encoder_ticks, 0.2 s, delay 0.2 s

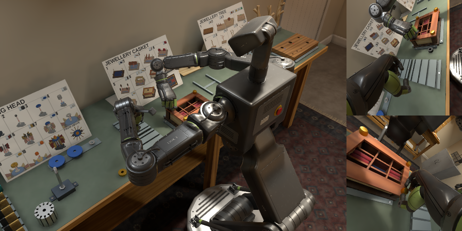R joints 80 -7 -89 47 117 -98 -115, 427 90 81, 0 7 -100, -98 18 1, 13, tips 17 27 107, 17 67 108, 6 43 74, -10 40 66, -21 39 59. L joints 107 95 -106 124 105 -57 -26, 353 323 159, 0 -1 -100, -64 77 -1, 16, tips 17 -25 107, 18 -69 107, 6 -43 74, -10 -41 66, -21 -39 60. Torso joints 392. Base. Camera -510 877 1125, 56 -49 -67, -66 -75 -1
2962,1963,1039,2586,3380,934,738,13,17,27,107,17,67,108,6,43,74,-10,40,66,-21,39,59,3269,3134,839,3461,3239,1395,1755,16,17,-25,107,18,-69,107,6,-43,74,-10,-41,66,-21,-39,60,392,0,0,2048

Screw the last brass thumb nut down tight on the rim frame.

2959,1980,1047,2606,3381,958,780,6,17,32,107,17,62,108,6,43,73,-10,40,66,-21,39,58,3269,3134,839,3462,3239,1395,1755,16,18,-25,107,18,-69,107,6,-44,74,-10,-41,66,-21,-39,60,392,0,0,2048
